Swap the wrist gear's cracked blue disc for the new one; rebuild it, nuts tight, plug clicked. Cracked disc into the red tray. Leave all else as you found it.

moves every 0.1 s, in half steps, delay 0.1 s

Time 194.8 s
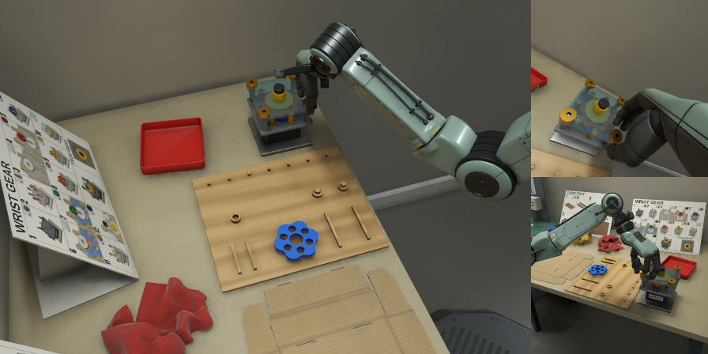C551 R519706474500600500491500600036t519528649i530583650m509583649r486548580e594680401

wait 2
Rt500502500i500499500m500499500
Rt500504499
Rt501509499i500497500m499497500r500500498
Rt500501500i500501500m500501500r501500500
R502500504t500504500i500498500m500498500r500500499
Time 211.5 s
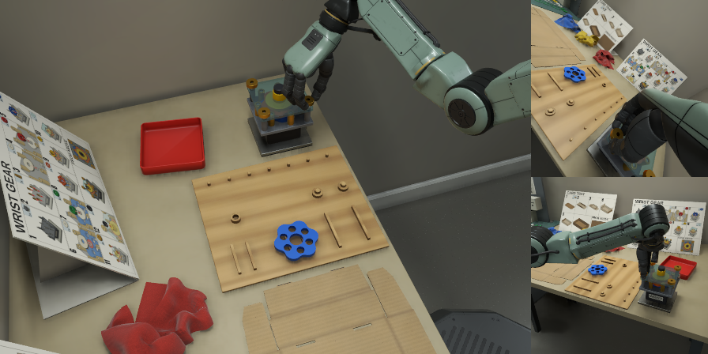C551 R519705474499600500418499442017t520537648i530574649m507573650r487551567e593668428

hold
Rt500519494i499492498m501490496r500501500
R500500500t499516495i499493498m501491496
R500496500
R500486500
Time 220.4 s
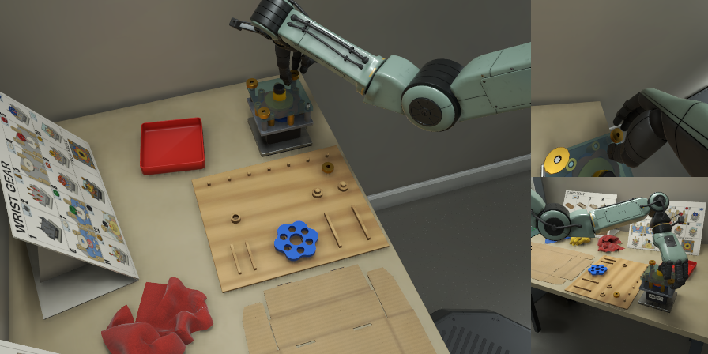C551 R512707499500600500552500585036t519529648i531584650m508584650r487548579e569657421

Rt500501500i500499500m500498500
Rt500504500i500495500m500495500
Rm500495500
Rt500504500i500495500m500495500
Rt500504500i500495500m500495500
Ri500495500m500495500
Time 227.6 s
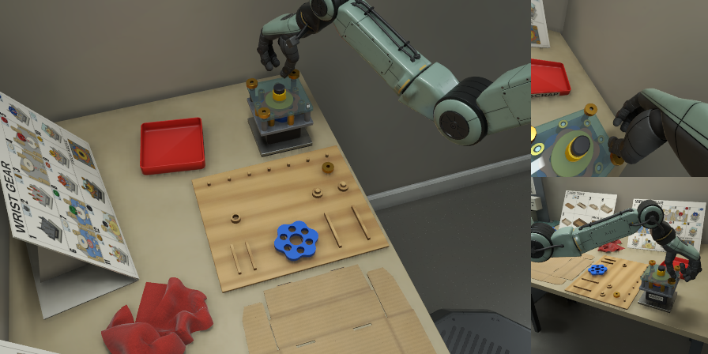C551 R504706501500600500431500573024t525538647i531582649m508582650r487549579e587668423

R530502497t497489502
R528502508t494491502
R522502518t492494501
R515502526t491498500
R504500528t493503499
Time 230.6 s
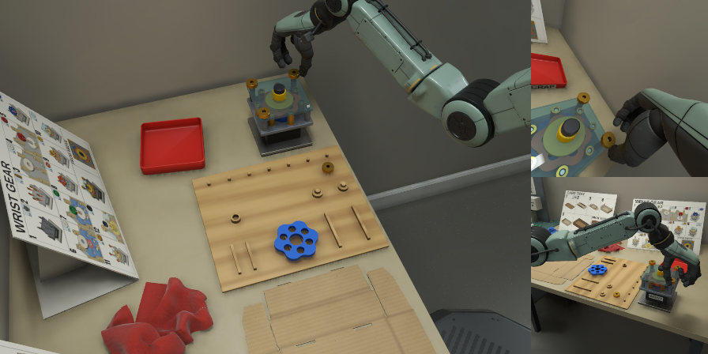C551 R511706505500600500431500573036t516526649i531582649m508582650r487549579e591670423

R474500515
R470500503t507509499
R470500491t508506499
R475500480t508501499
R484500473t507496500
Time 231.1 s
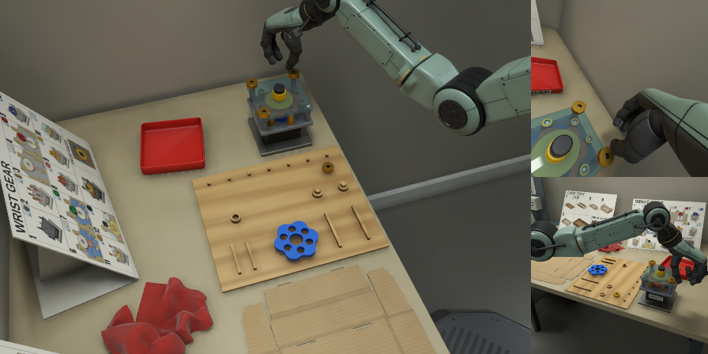C551 R505706507500600500431500572024t519539647i531582649m508582650r487549579e587666426

R495502474t504494501
R506502475t501493502
R514500478t498493502
R521500485t496492502
R525502494t495491501
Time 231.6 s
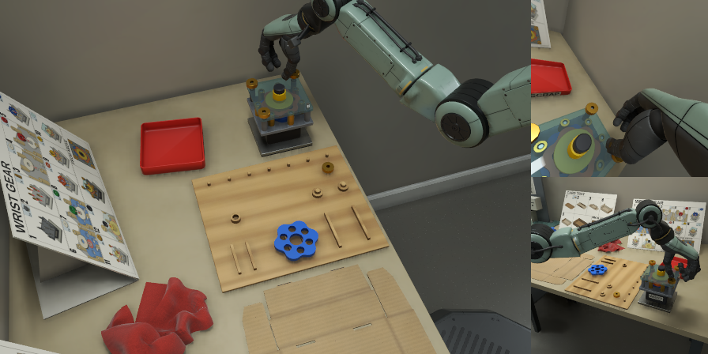C551 R505706500500600500431500573028t526535648i531582649m508582650r487549579e587669422

R528502504t494492501
R525500516t493494500
R519500523t492498500
R509498527t494502499
R500498526t496505499
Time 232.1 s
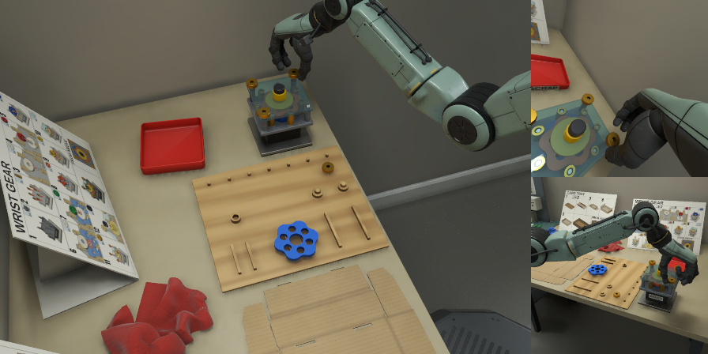C551 R511706502500600500431500573040t518523649i531582649m508582650r487549579e591671422

R497500517t499506499
Rt501507500
Rt502507500
Rt503507500
Rt504507499
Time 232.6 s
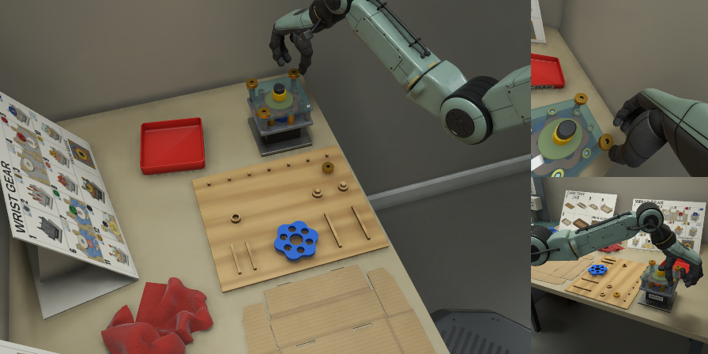C551 R511706505500600500431500573035t515527649i531582649m508582650r487549579e590669424

Rt505506499
Rt506506499
hold
Rt507506499
R493500500
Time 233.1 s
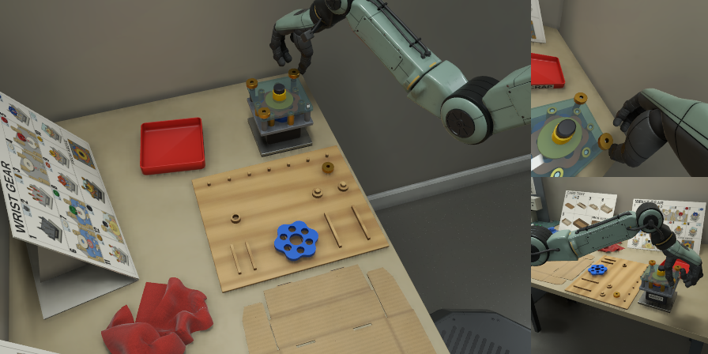C551 R511706506500600500431500573033t516529649i531582649m508582650r487549579e590669424

R481500507t507506499
R470498510t508506500
R464498501
R468500492t508503500
Rt510501500
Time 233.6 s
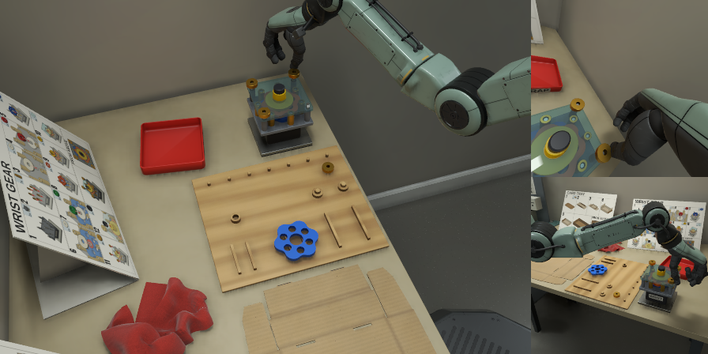C551 R506706508500600500431500572027t517535648i531582649m508582650r487549579e587666426

Rt508497501
Rt503495501
Rt500493501
Rt498492501
Rt497490501
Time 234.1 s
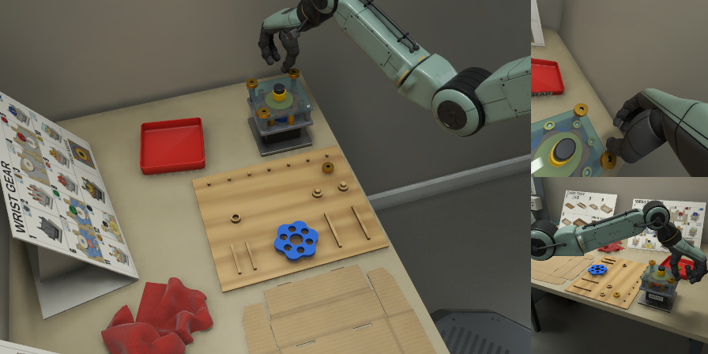C551 R504705507500600500431500573026t526537648i531582649m508582650r487549579e586666426

R501500498t495490501
R498492503t495489502
R503484499t494488502
R521480482t494490501
R536484466t495492501
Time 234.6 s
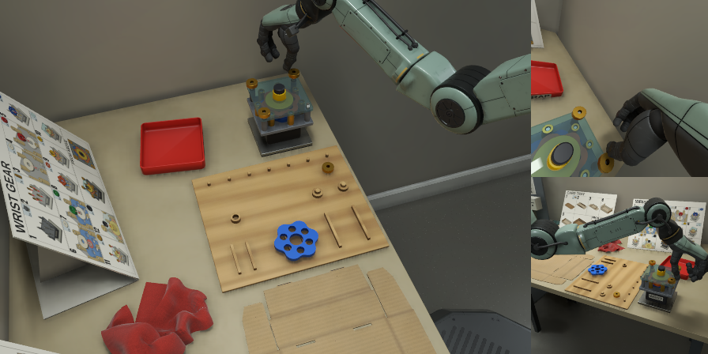C551 R504703506500600500431500573032t521531649i531582649m508582650r487549579e585665427

R541496457
R533506466t500503500
R517518484t502507499
R504520498
R500516500
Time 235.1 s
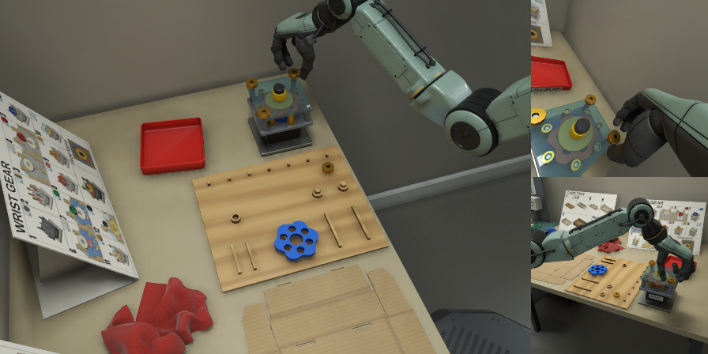C551 R512704499500600500431500573035t519528649i531582649m508582650r487549579e592672420

R500510500500510500500
R501504498500536500500t500501500
R499500497500558500500
R498500499501566498500
R498500499501568498500
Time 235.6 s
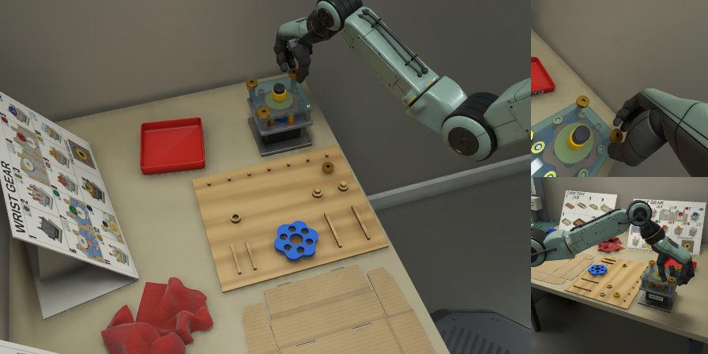C551 R512706499499600499457500590032t519530649i531582649m508582650r487549579e590673417

R498500499501570498500
R500498500501570498500
R500498500501572498500
R498500499501574498500
R497500501501572498500
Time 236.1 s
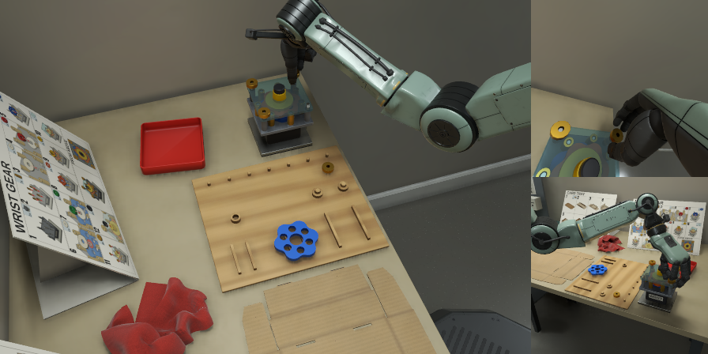C551 R512706499499600500523500597032t519530649i531582649m508582650r487549579e579666417

R500498500501562498500
R500496500498534499500
hold
hold
hold
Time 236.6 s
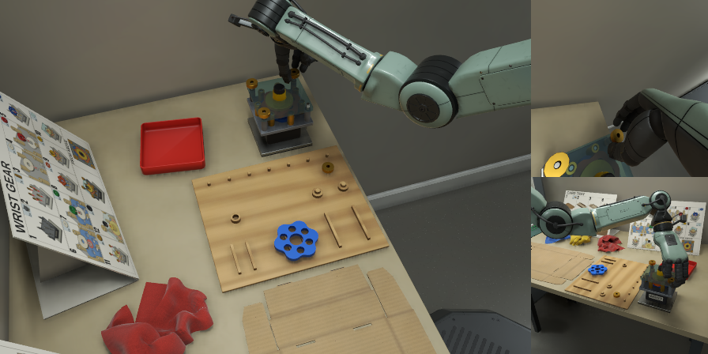C551 R512706499500600500556500583032t519530649i531582649m508582650r487549579e568655422

Rt500502500i500499500m500498500
Rt500505500i500497500m500496500
Rm500496500
Rt500504500i500497500m500495500
Rt500499500i500497500m500495500
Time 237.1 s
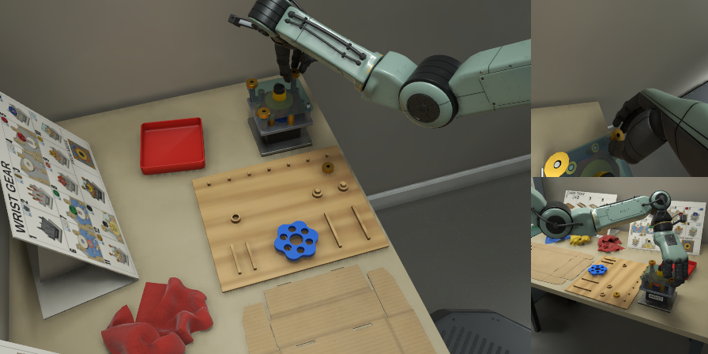C551 R512706499500600500556500583025t519534649i531579649m508578650r487549579e568655422

Ri500497500m500495500
Ri500497501m500501500
Ri500497501m500501500
R499500497500490500500i500496500
R498500499500464500500i500494500
R500502500500440500500t500502499i500497499m500499499
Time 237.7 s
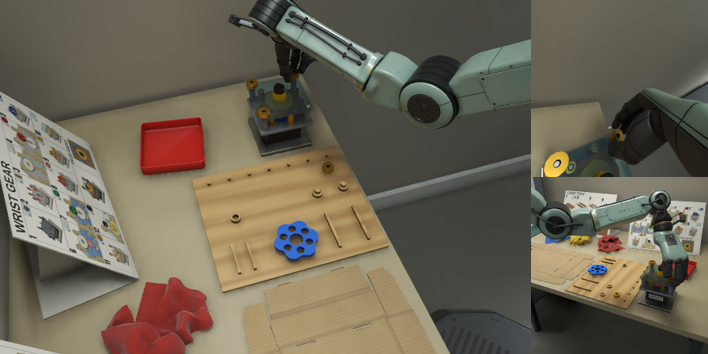C551 R512706499500600500553500585024t519533649i531575651m508576650r487549579e569656421

R503500499502428501500t501512497i499494498m500494498r500500498
R503500499502424501500t502521494i498491496m500490496r500500496
R500500500500426500500t502525492i498488495m499488495
R500500500499428502500m499490496r500500497
R502498501501428503500i498488496m499489496r500500497
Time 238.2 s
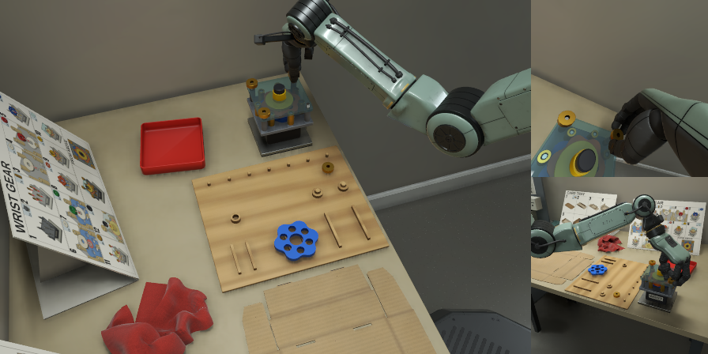C551 R512706499501600500490500600018t520536648i531572650m508574649r487549576e583669416

R502498501501430503500t502523493r500500497
R502498501499432502500m500490496r500501497
R501500503499432502500t501523493r500501497
R501500503499432502500
R501500503499432502500r500501497
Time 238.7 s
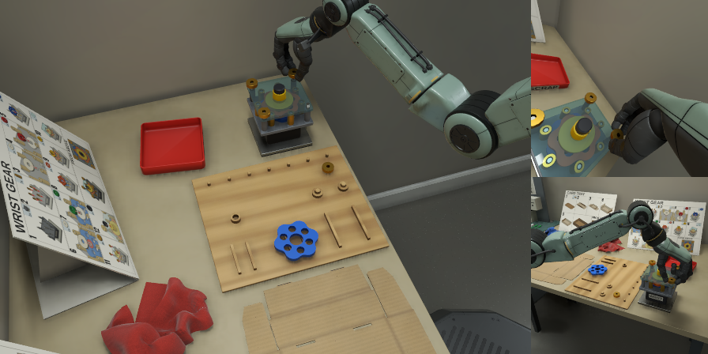C551 R512706499501600500431500572017t520536648i531572650m508574649r487550571e592673419

R501500503499432502500
R501500503499430502500
R501500503497430501500r500501498
R500500504497430501500
R498500503500430500500
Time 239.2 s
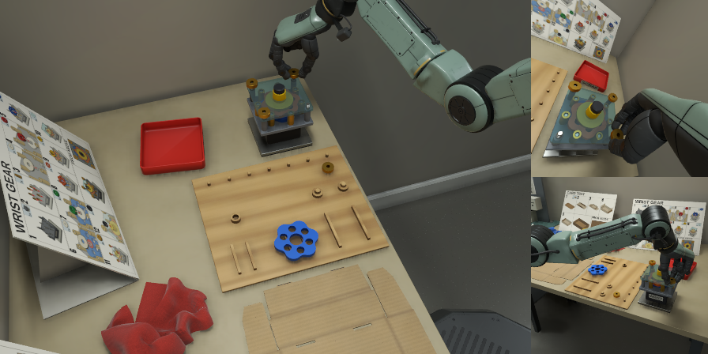C551 R512706498500600500401500514017t520537648i531572650m508574649r487551568e592666431

R498500503500432500500
R498500503497442501500
R498500503497452501500
R498500503500456500500
R498496503500460500500
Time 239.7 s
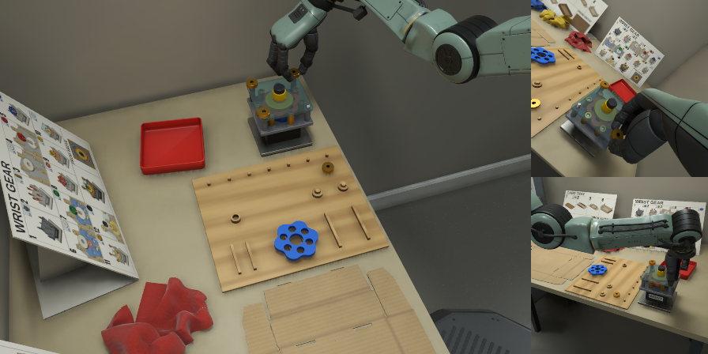C551 R512706499500600500410500457017t520536648i531572650m508573649r487551567e585649445

R498492503498464499500
R499490502498474499500
R499492502500488500500
hold
hold
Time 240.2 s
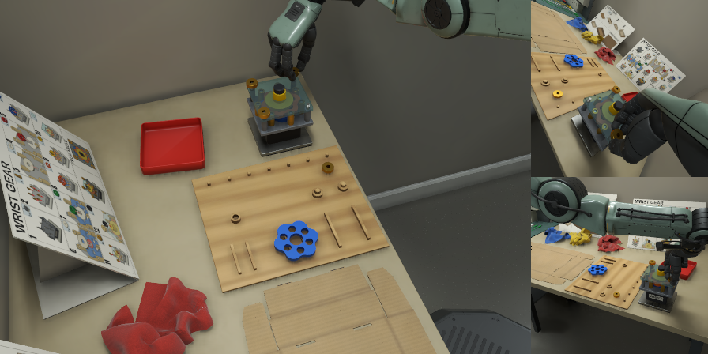C551 R512705499500600500425500434017t520537648i531572650m508574649r487551567e579633453

hold
R498488499
R498478499
R500476488500502500500t500520494i498489496m500491496
R502474478500506500500t500515495i498492497m500493497
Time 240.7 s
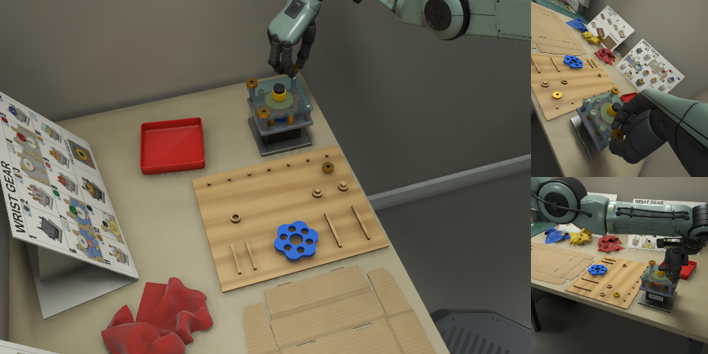C551 R512702499500600500425500434017t519537648i531572650m508574649r487551567e580634453

R502476473498506499500t501516495i498491497m500492497
R504478472498508499500t502519494i498490497m500490496
R504486460500510500500t503522493i498489496m500489495
R504498448500514500500t503519494i498490497m500490496
R504502444498514499500t503522493i498489496m499489495
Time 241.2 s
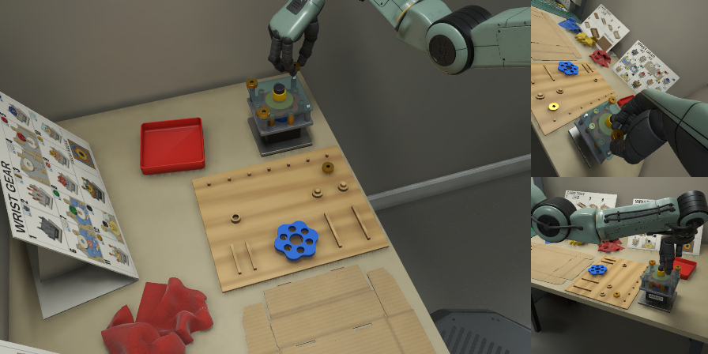C551 R512696491500600501420500440017t518537648i531571650m508575650r487551567e583649444

R506500440498516499500t504523492
R507500432498518499500
R507502424498520499500
R505502416500522500500t504522493
R508500408499524502500
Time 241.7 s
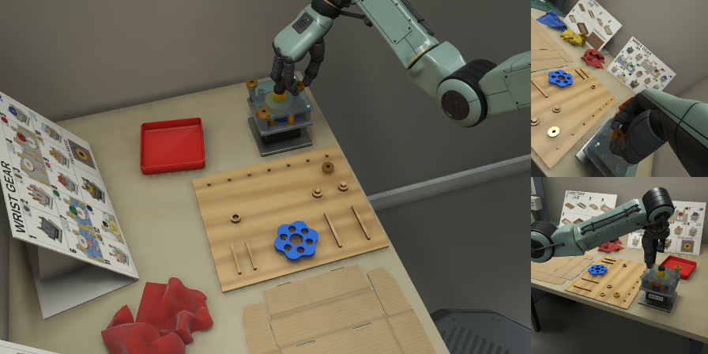C551 R514696473500600500411500454017t518537648i531572650m508574649r487551567e590666429

R508502404497526501500
R507506405498526499500
R506528422498526499500
R505554447498524499500
R504572472498520499500
